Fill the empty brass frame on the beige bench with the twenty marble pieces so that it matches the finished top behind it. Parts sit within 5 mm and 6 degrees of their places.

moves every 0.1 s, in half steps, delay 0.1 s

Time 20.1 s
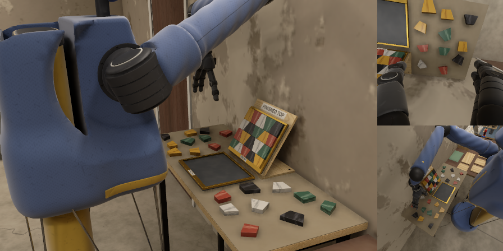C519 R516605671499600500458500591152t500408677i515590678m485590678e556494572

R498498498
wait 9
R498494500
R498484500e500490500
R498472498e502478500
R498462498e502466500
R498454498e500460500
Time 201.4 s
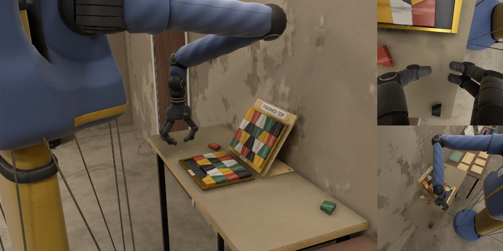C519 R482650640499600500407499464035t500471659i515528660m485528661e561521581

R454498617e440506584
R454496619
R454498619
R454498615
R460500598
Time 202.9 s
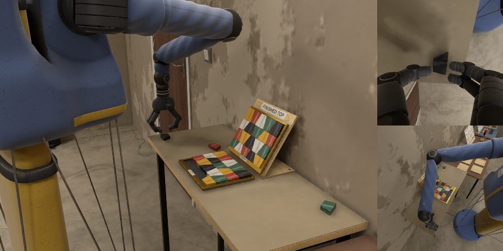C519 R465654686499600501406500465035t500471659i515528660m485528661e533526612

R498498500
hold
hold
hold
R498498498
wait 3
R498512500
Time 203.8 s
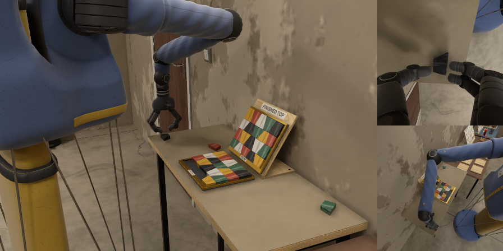C519 R466654685499600501406500465035t500471659i515528660m485528661e533526612

R500526500500502500500
R500532500
R498526500t500505500i500496500m500495500
R498516500t500506500i500495500
R498508500m500494500
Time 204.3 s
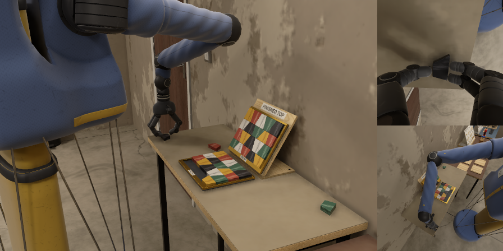C519 R466661685499600500406499465031t500473659i515526660m485526661e532531612

R498504500t500499499i500499500m500499499
Rt500502498i500498499m500497499
Rt500504497i500497498m500496498
R500502500t500506497i500496498m500495498
Ri500496499
hold
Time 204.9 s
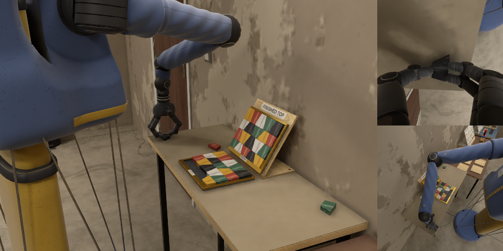C519 R466661685499600501406499465030t500473658i515525659m485525660e532531612

Rm500495499
R500498500
R500492500
R498480500
R498468498
R503460486
R507458473
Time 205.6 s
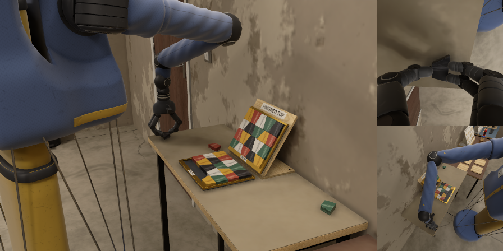C519 R466657685499600501406500465030t500473659i515525660m485525660e534528611

R517464448
R525474426e552480455
R534482403
R539488387
R541496380
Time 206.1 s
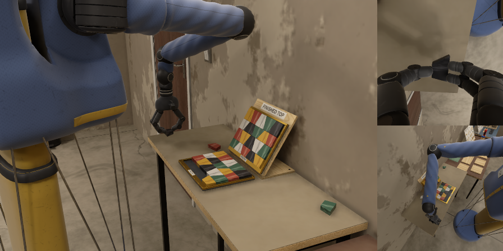C519 R473650667500600501406500465030t500473659i515525660m485525660e549523597

R541498380e566496415
R541500380t500507498i500495498m500494498e562492415
R543498380
R542498382
R542498382
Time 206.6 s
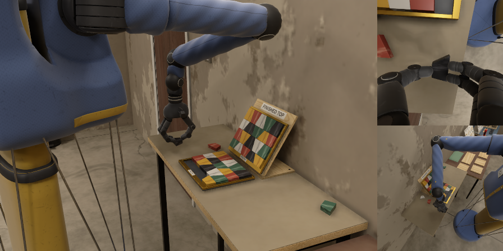C519 R484650634499600502406500465029t500473659i515525660m485525660e566522572

R541498380e550492396
R541498380e546488391
R542498382
R543498380
R543498380
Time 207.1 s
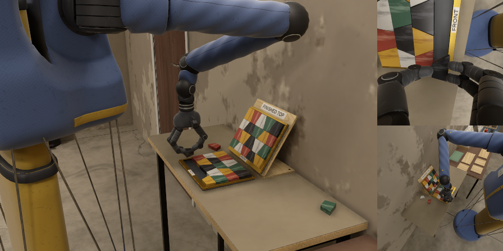C519 R496650602499600501406500465029t500473659i515525660m485525660e578520541

R540498384e525492368
R533500398e518490381
R526500422e510494398
R517504448e504500427
R510508469
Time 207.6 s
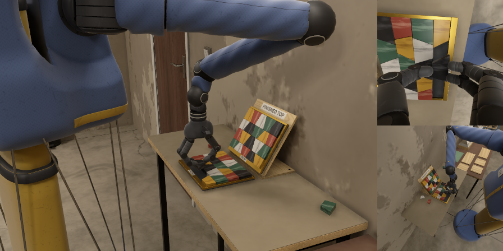C519 R506650576499600501406500465029t500473659i515525660m485525660e583519513

R503510484
R501510494
R498508500
R498504500
hold
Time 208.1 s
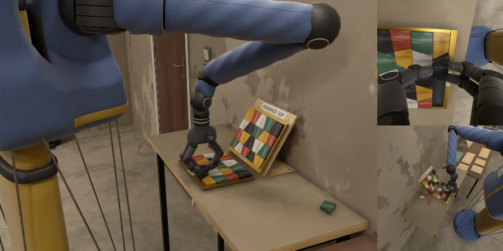C519 R507653573499600501406499466029t500473660i515525660m485525660e583521510

hold
R498498502
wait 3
R496496501
hold
R496498501
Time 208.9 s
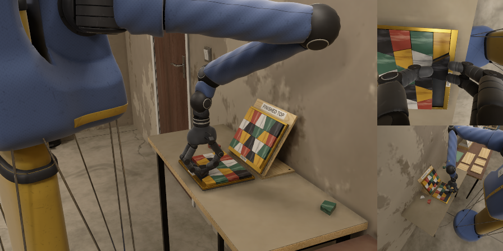C519 R507653573499600501406500466029t500473660i515525660m485525660e583521511

hold
hold
hold
R496506499500496500500
R496514499500492500500
R498514500
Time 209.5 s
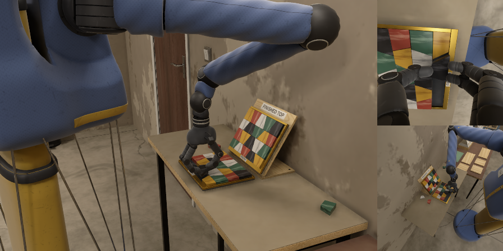C519 R507655573499600501407500464029t500473660i515525660m485525660e582522511

R498508500
R498506500
R498506500
R498506500
R498504500
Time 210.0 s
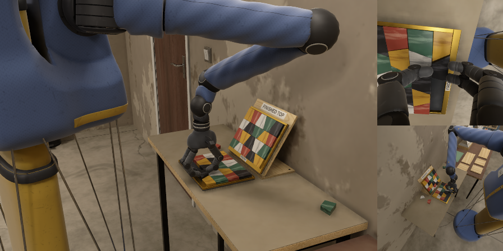C519 R507658573499600501407499462029t500473660i515525660m485525660e582524510

hold
hold
Rt500503498i500497499m500497499
R498496500t500500501i500499500m500499500
R498490500t500498500i500502500m500502500
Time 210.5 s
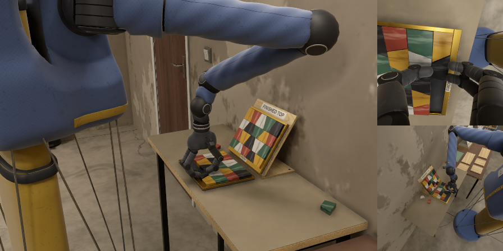C519 R507658573499600501407500462030t500473659i515525660m485525661e582524510

R497480504t500499500i500501500m500501500
R499470514t500497500i500503500m500504500
R501466527498498500500t500498500m500502500
R508470551498496500500e502468541
R515476577500494500500t500499499
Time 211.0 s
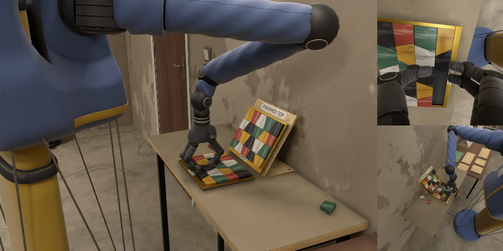C519 R508652578499600500408499461035t500471659i515528660m485528661e583519515

R520484602500492500500
R521492617500492500500
R524494623500490498500e487490585
R524496623500490498500m500500499e485488585
R525496621500490498500e485492576
